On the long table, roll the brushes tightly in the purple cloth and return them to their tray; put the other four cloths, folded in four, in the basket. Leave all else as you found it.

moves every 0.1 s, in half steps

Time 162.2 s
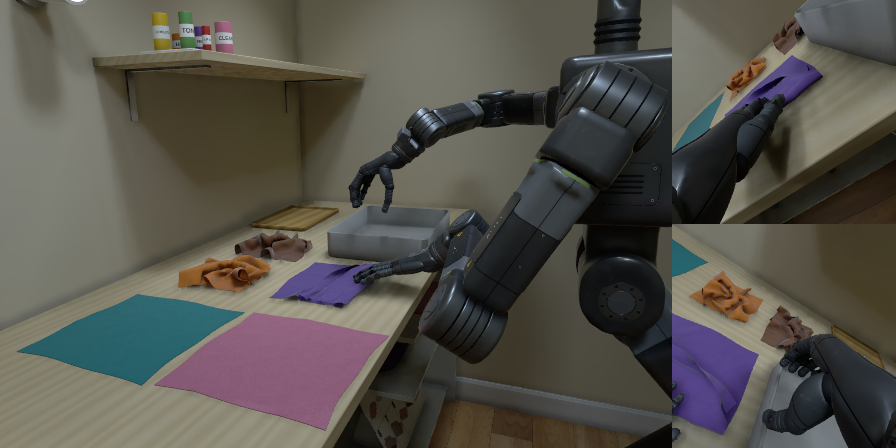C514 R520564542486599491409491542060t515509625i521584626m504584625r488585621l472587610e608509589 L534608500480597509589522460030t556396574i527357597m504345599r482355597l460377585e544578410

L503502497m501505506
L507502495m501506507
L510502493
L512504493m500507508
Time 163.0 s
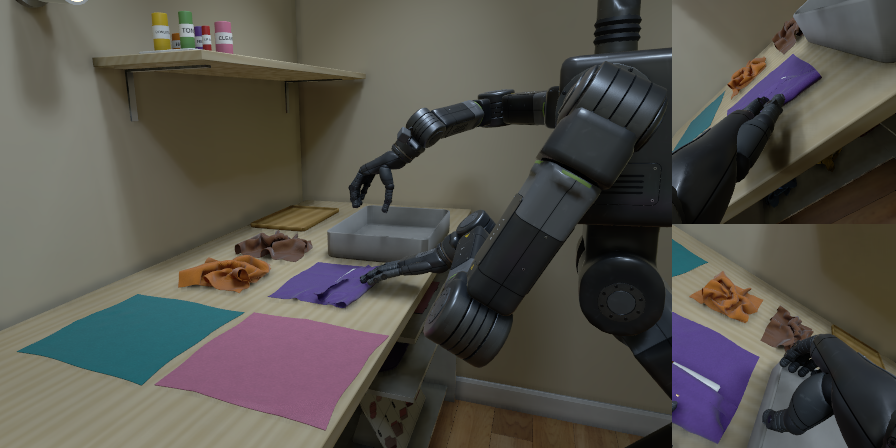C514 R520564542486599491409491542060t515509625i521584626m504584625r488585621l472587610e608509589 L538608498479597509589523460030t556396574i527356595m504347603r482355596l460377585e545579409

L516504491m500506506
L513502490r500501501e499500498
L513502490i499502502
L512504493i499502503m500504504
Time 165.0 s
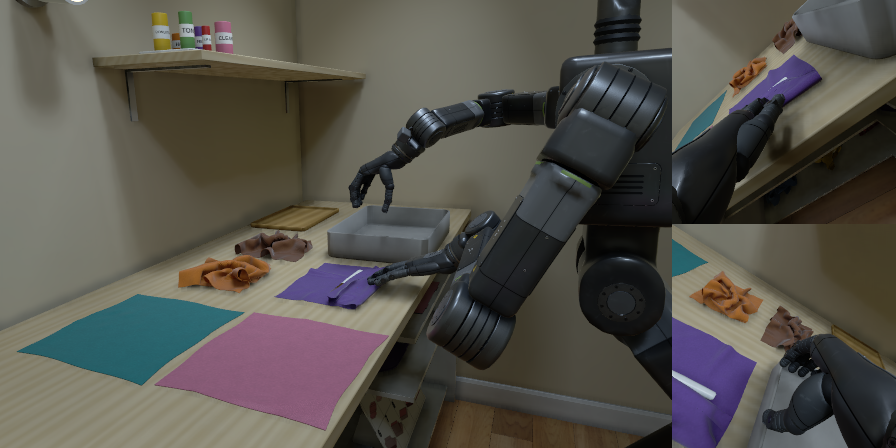C514 R520564542486599491409491542060t515509625i521584626m504584625r488585621l472587610e608509589 L541608497478597509589524460028t556396574i527358598m505349603r483357600l460377585e546580409

L490494502504500509500i500503503m500498499r500500499
L485494505505500511500i500499500r500499497
L483498505507500510500i500498498
L481502506507500510500i500497497
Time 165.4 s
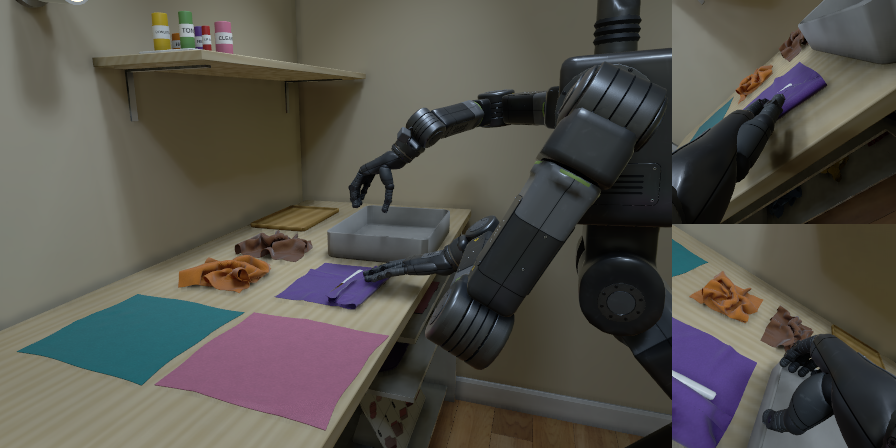C514 R520564542486599491409491542060t515509625i521584626m504584625r488585621l472587610e608509589 L538607498471595513587532461029t556396574i527358598m505346602r483358602l460377585e545579408

L479506507505500511500m500500499
L478506510504500509500
L478508510504500509500m500500499
L479510507504500509500
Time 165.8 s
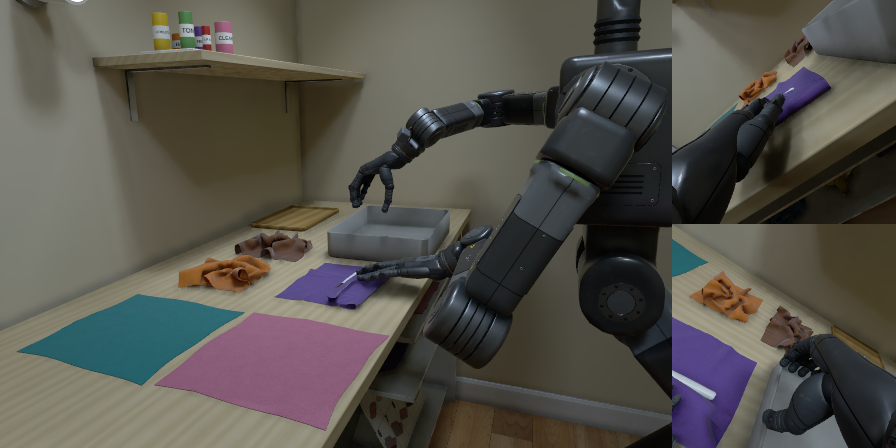C514 R520564542486599491409491542060t515509625i521584626m504584625r488585621l472587610e608509589 L533609500465592515584539462030t556396574i527356596m505347602r483358602l460377585e545579408

L486512504e493496499
L492514501e493496499
L496516500503500501500
L497518499
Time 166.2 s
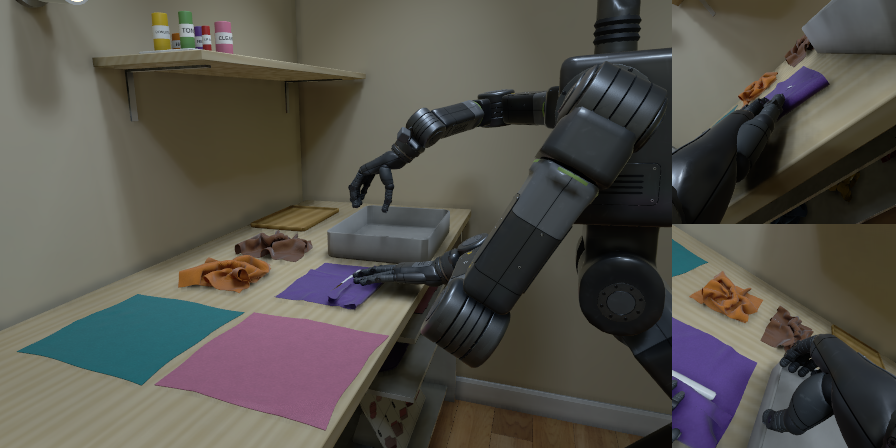C514 R520564542486599491409491542060t515509625i521584626m504584625r488585621l472587610e608509589 L531612501462591517583541463030t556396574i527356596m505347601r483357600l460377585e544579408

hold
Lr499498497
Lm500501502
hold
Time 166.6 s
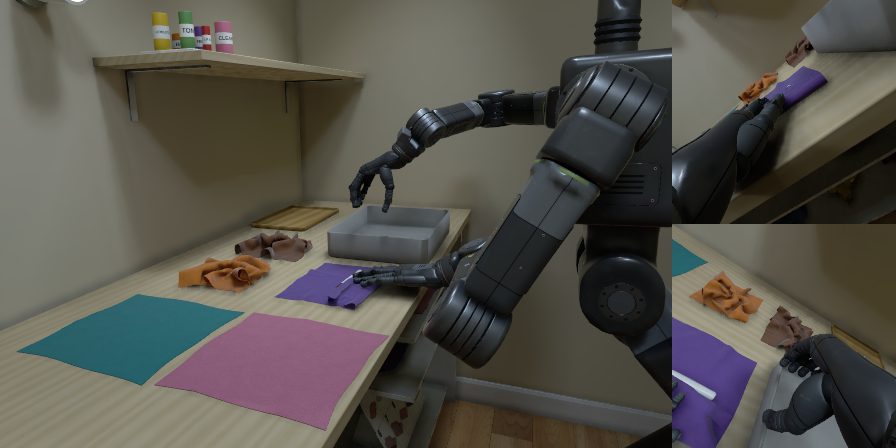C514 R520564542486599491409491542060t515509625i521584626m504584625r488585621l472587610e608509589 L531613501461591517583542463031t556396574i527356596m505345600r483355598l460377585e544579408

Lm500502503r499499497
Lr499499497
Lm500503503r499498496
L499504498498500496500m500503504r499498495
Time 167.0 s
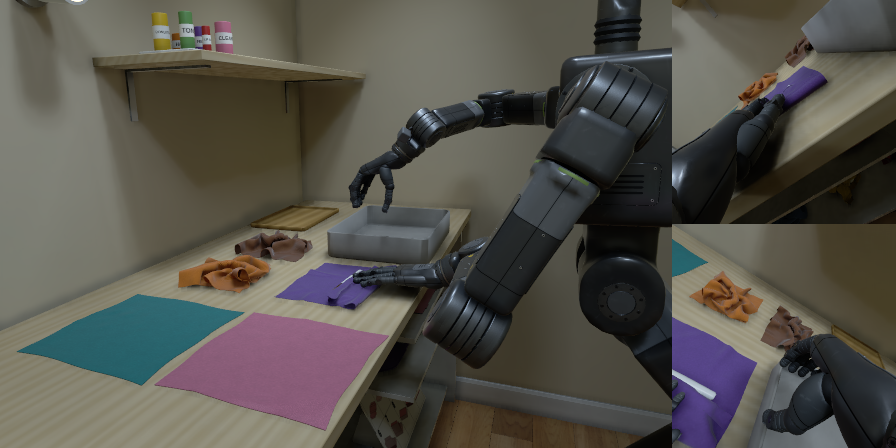C514 R520564542486599491409491542060t515509625i521584626m504584625r488585621l472587610e608509589 L531613501461591517583542463031t556396574i527356596m504345600r482355598l460377585e545579408

Lr499497494
L496504500m500504505r499496492
L492502501i500501501r499495491
L488502503m500505505r499496493
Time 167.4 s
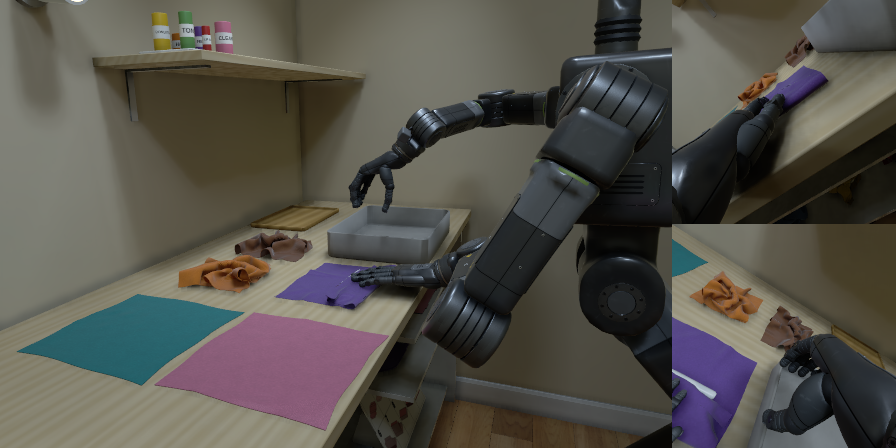C514 R520564542486599491409491542060t515509625i521584626m504584625r488585621l472587610e608509589 L530613502461591517583542463031t556396574i527355595m505345601r482352593l460377585e544579408

L486502504i500502502r500500499
L486504504i500502503m499504504r501501501
L486504504r501501501
L486502504i500502503r501500500
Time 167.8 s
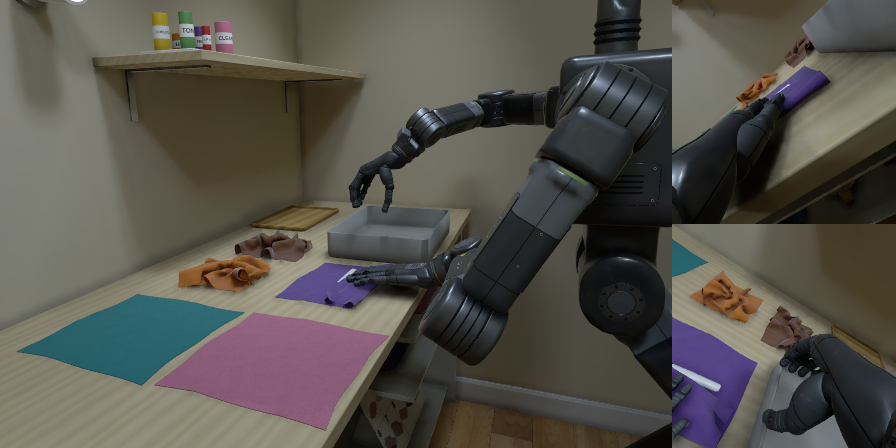C514 R520564542486599491409491542060t515509625i521584626m504584625r488585621l472587610e608509589 L527613503462591517583542463029t556396574i527356596m504349604r483354597l460377585e543578409

L485502505r500501501
L483502505i500502502r499499498
L483502505m501498498r499500499
L483504505m501497497
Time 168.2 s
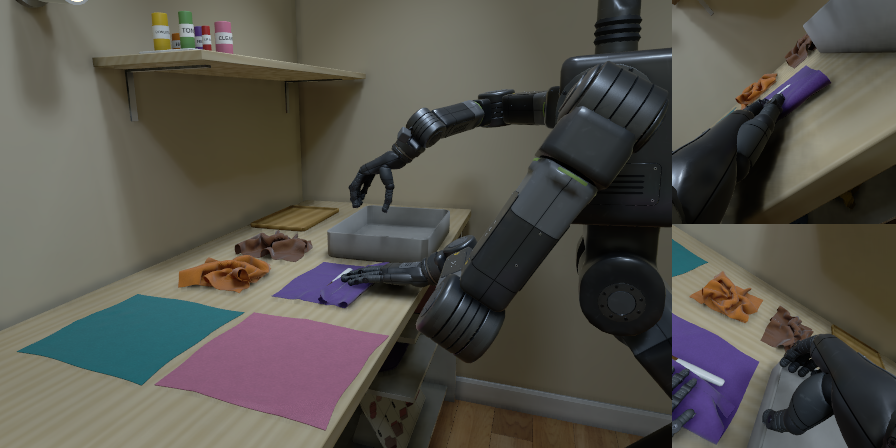C514 R520564542486599491409491542060t515509625i521584626m504584625r488585621l472587610e608509589 L524613504462591517583542463028t555396574i527358598m504349604r482355598l460377585e542578410

L483504505r500500499
L483502505i500500499r500501499e487492506
L483502505r500500498
L485504505i500499499r500500498
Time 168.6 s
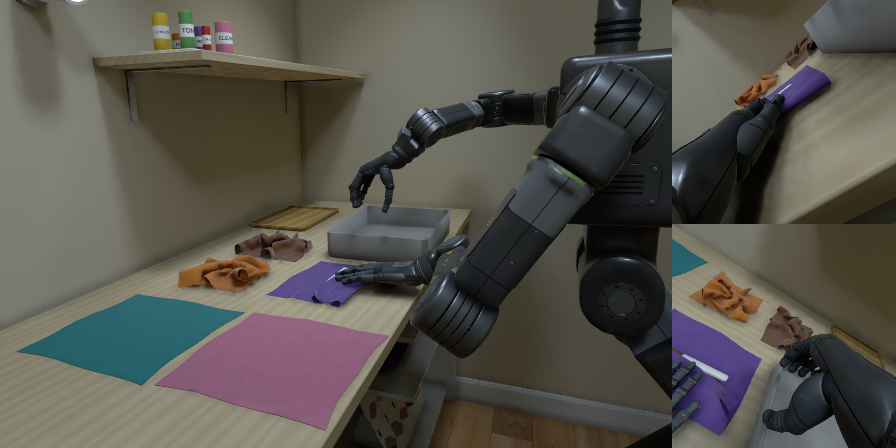C514 R520564542486599491409491542060t515509625i521584626m504584625r488585621l472587610e608509589 L521613506462591517583542463029t555396574i527358598m505347602r482355598l460377585e541576411

L486504504r500499497
L486502504r500498496
L486502504r500498495
L488502503r499498495
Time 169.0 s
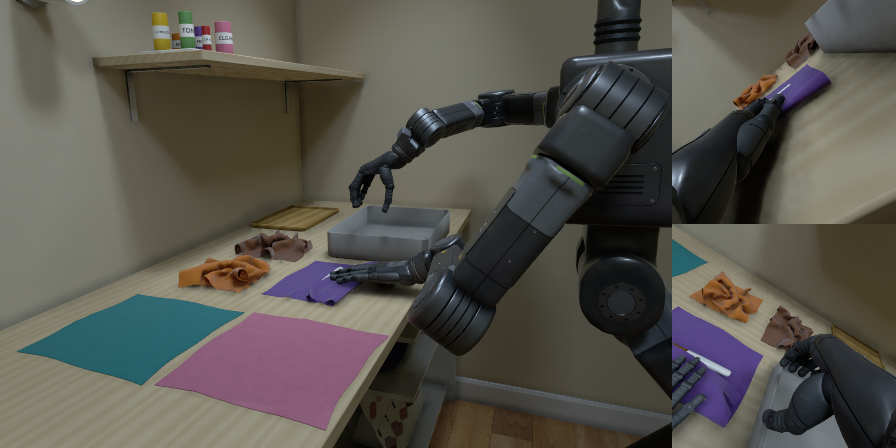C514 R520564542486599491409491542060t515509625i521584626m504584625r488585621l472587610e608509589 L518613507462591517583542463029t555396574i527357597m505346602r482354597l460377585e540576412

L492502501r499497493
L496502500r499495491
Lr500499497
Lt500501502r500502503
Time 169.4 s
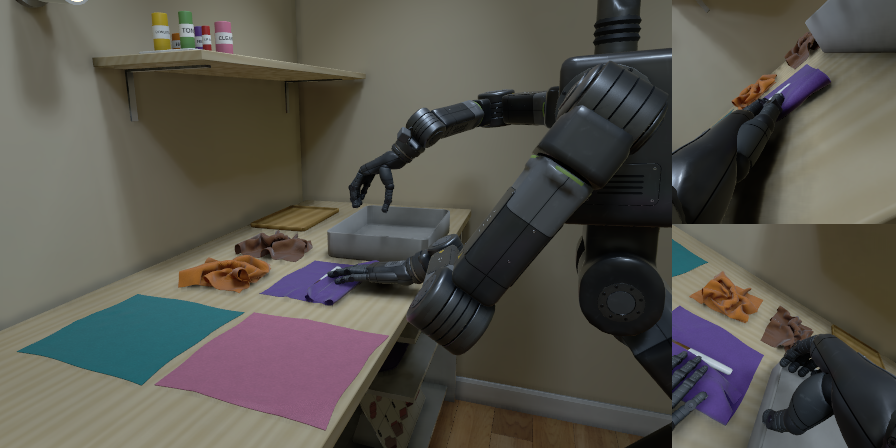C514 R520564542486599491409491542060t515509625i521584626m504584625r488585621l472587610e608509589 L517613507462591517583541463029t556396573i527357597m505346602r482351591l460377585e540576412

hold
L499500498r501502504
L499488498r501502504
L498472496497500497500
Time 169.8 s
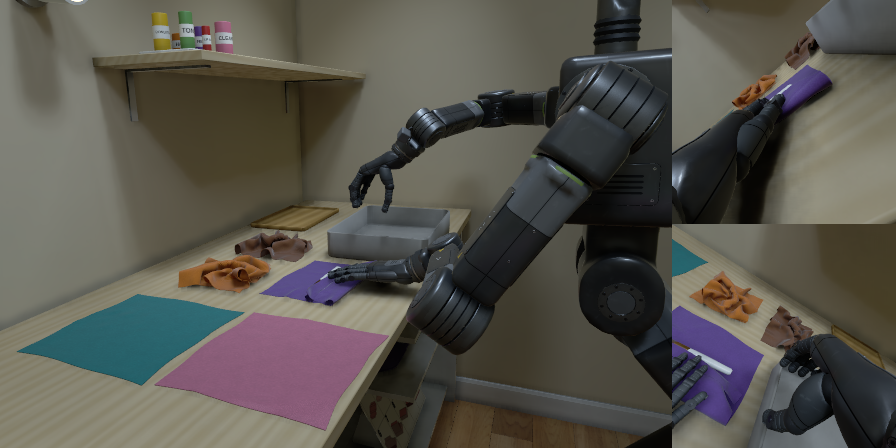C514 R520564542486599491409491542060t515509625i521584626m504584625r488585621l472587610e608509589 L517612507463591517583541463030t556396575i527357597m505346602r482354596l460377585e539576412

L498458494498500494500r500502502
L495454489497502493500t500500499e478484494
L487454480499504492500r500500499
L479458472498506490500r500500499
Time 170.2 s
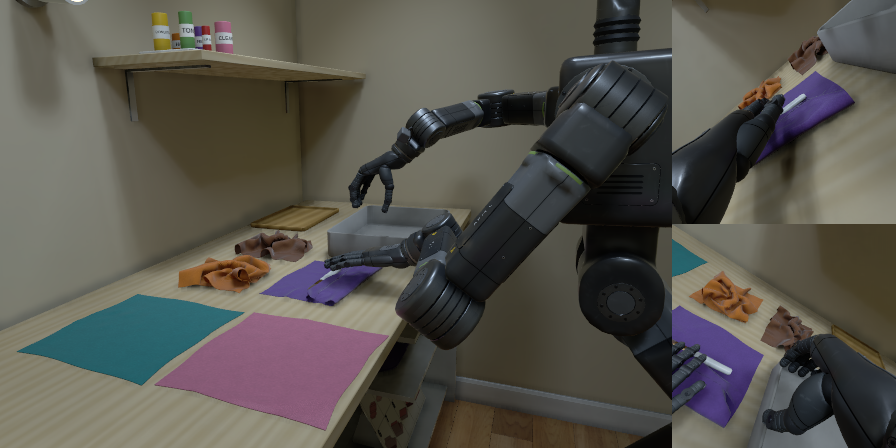C514 R520564543486599491409491542060t515509625i521584626m504584625r488585621l472587610e608509589 L516603505468593516585536461030t555396574i527357597m505346602r483355597l460377585e536573410

L474460465498506490500
L471460463498506490500
L467460460499506487500
L466458456499508487500e469462453
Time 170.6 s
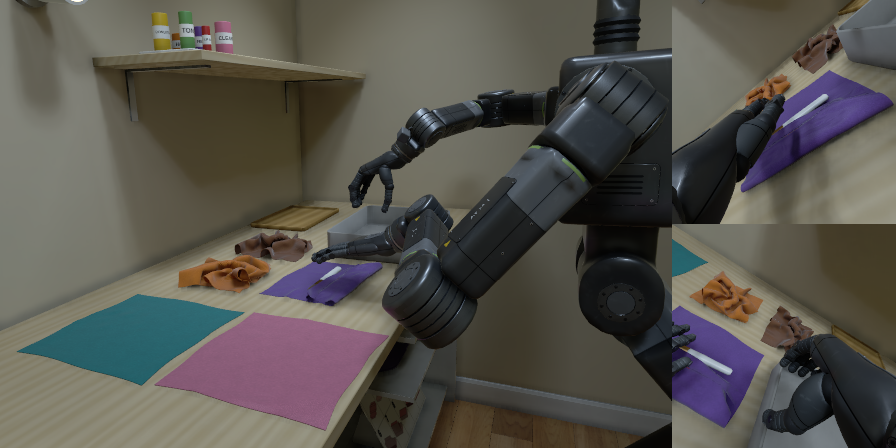C514 R520564542486599491409491542060t515509625i521584626m504584625r488585621l472587610e608509589 L510595497477596516585528456030t556397574i527357597m505346602r483356597l460377585e530568402

L466458456497508488500e468458451
L466456456497508488500
L466458458499506487500
L466460458499506487500
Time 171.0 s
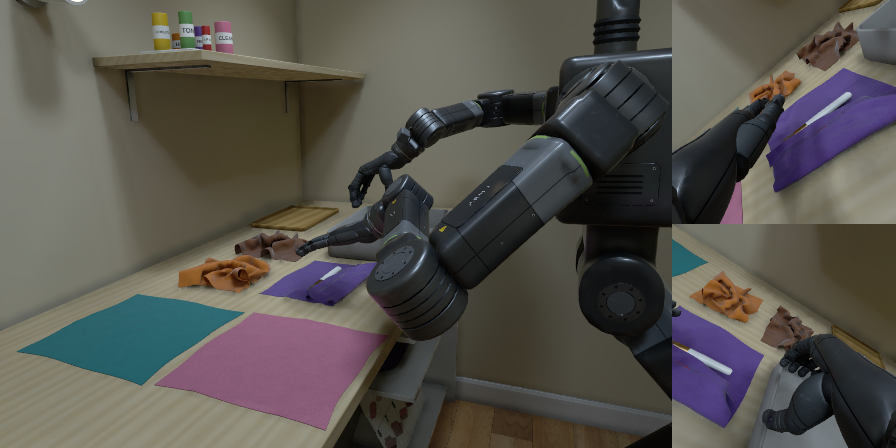C514 R520564542486599491409491542060t515509625i521584626m504584625r488585621l472587610e608509589 L503587489486598515585520451030t556397574i527357597m505346602r483356597l460377585e525560392

L468462462497506488500
L471464464498506490500
L472464466499506492500
L475468467499506492500
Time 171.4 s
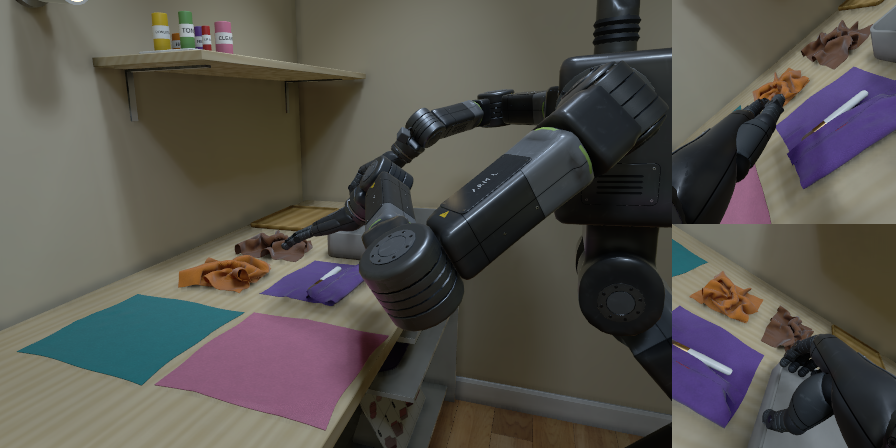C514 R520564542486599491409491542060t515509625i521584626m504584625r488585621l472587610e608509589 L497580482493599514584513447030t556397574i527357597m505346602r483356597l460377585e522553384

L477470471499506492500
L480474474499504492500
L488482481499502494500
hold
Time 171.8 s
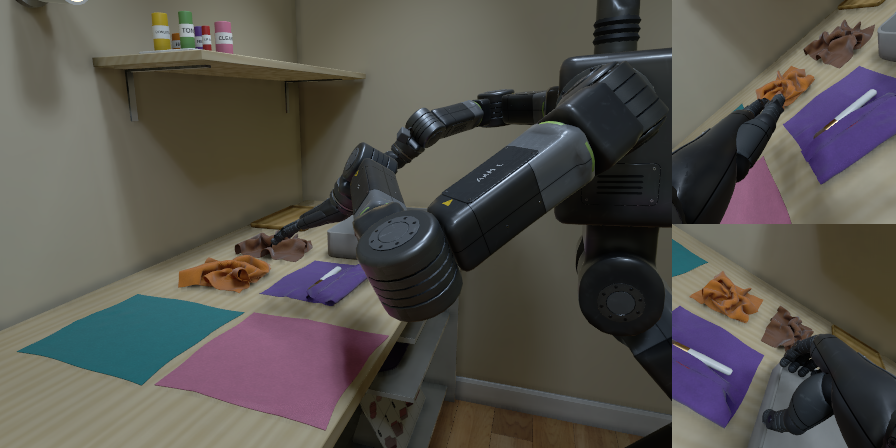C514 R520564542486599491409491542060t515509625i521584626m504584625r488585621l472587610e608509589 L494576477498599514583509445030t556397574i527357597m505346602r483356597l460377585e521547380

L501498497
L502498499
hold
Lt502500501i500501501
Lt516514509i497507508m499516513r500505505l500501501
Lt522541526i493520518m499559524r502539523l502516513
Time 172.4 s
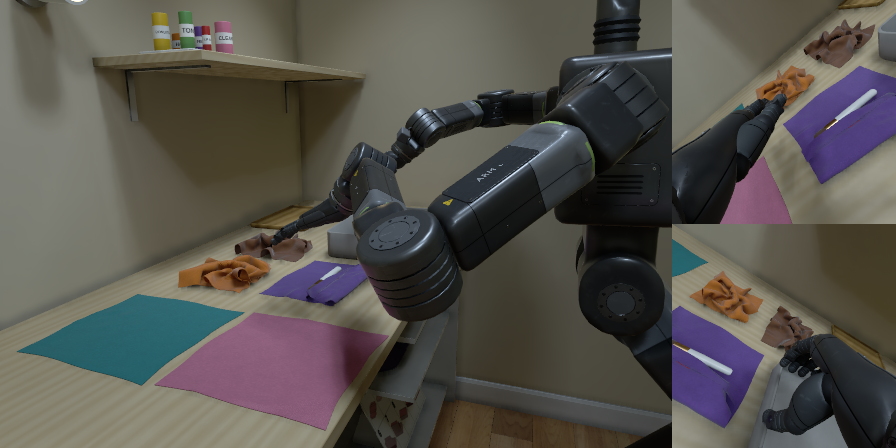C514 R520564542486599491409491542060t515509625i521584626m504584625r488585621l472587610e608509589 L493576477499599514583509445030t561400576i526359600m504350606r483357598l460377585e521547379

Lt505570542i491528521m500597498r505586510l509553518
Lt465587542i492527517m502587463r507592472l517578491
Lt445575524i496519509m503546451r505559448l515562462
Lt454542507i498510504m502512470r503519464l515526462
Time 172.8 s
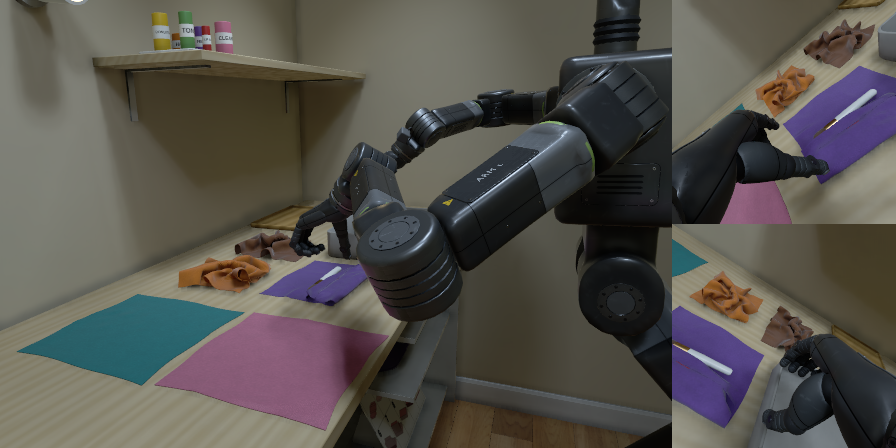C514 R520564542486599491409491542060t515509625i521584626m504584625r488585621l472587610e608509589 L494576477499599513583509445044t554479623i516388621m505452594r489453594l468451592e521547379

Lt477523497m500501490l505503479
Lt489510497m500500497r500500494l501501494
Lt494506498m500500499l500500497
hold
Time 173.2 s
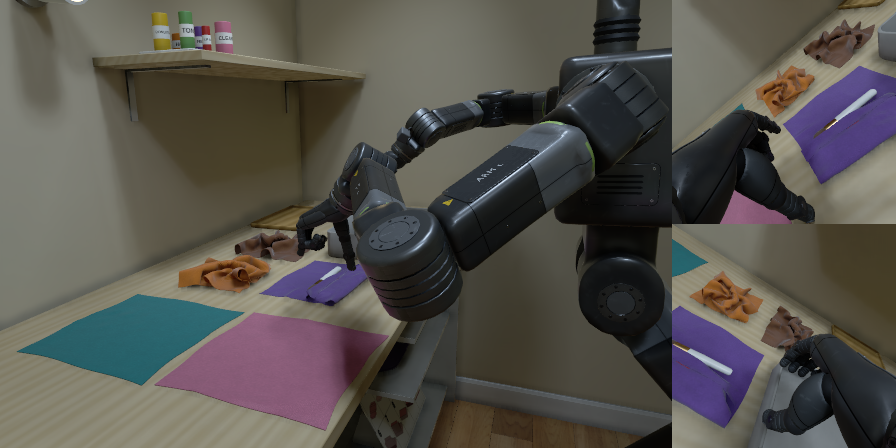C514 R520564542486599491409491542060t515509625i521584626m504584625r488585621l472587610e608509589 L494576477499599514583509445072t517512623i515395624m506456575r490460567l479461560e521547379

hold
Lt499500500
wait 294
Rt500499500i500502500m500499500
Rt499494501i498508501m500485494r500492498l500497500
Rt499487500i496515500m501467477r501470486l503479499
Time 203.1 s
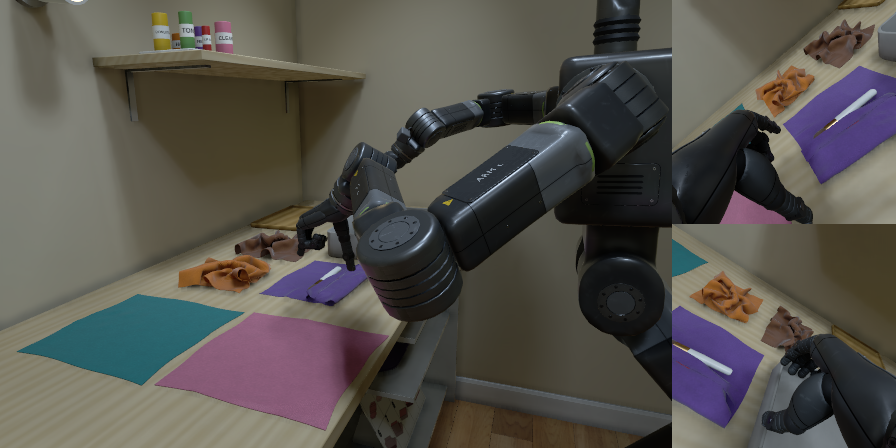C514 R520564542486599491409491542061t515505625i520590626m504574622r488579620l473584610e608509589 L493576477499599514583509445072t515512623i515395624m506456575r490460566l478461560e521547379

Rt500482498i495517498m502464459r502460467l506457482
Rt500485498i496513498m502477459r502467455l506457460
Rr502485464l504478455
Rm500499490r501497482l501496473
